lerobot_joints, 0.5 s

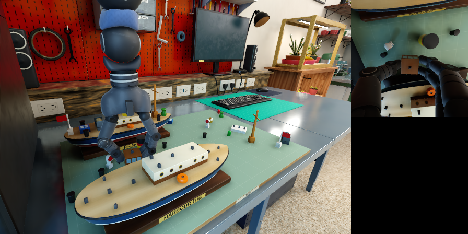R joints 113 15 -127 110 -56 11 -84, 689 -7 921, 0 -2 -100, -9 -100 2, 37, tips 0 -29 176, 15 30 178, -15 30 178. Torso joints 716. Camera 300 76 1174, 82 -44 -36, -47 -88 3
{"j1.pos": 113.0, "j2.pos": 14.5, "j3.pos": -126.8, "j4.pos": 109.6, "j5.pos": -55.5, "j6.pos": 11.1, "j7.pos": -83.9, "grip.pos": 24, "thumb_x.pos": 0.0, "thumb_y.pos": -29.3, "thumb_z.pos": 176.4, "index_x.pos": 15.2, "index_y.pos": 29.8, "index_z.pos": 178.2, "middle_x.pos": -15.2, "middle_y.pos": 30.1, "middle_z.pos": 177.5, "t1.pos": 716.1}

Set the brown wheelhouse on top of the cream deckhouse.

{"j1.pos": 121.9, "j2.pos": 21.6, "j3.pos": -125.8, "j4.pos": 120.5, "j5.pos": -57.8, "j6.pos": 14.3, "j7.pos": -88.5, "grip.pos": 14, "thumb_x.pos": 0.0, "thumb_y.pos": -14.9, "thumb_z.pos": 172.0, "index_x.pos": 15.2, "index_y.pos": 17.7, "index_z.pos": 175.3, "middle_x.pos": -15.2, "middle_y.pos": 19.9, "middle_z.pos": 174.6, "t1.pos": 716.3}
